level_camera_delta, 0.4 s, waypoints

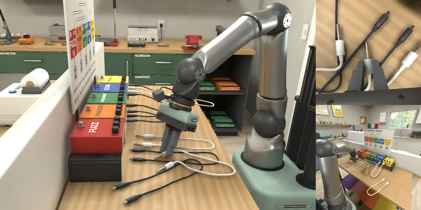R 36 390 686, -26 94 -22, -67 -1 75, 13. Camera 409, 1 35 94, 100 -3 0

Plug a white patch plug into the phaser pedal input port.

R492428511499515500487
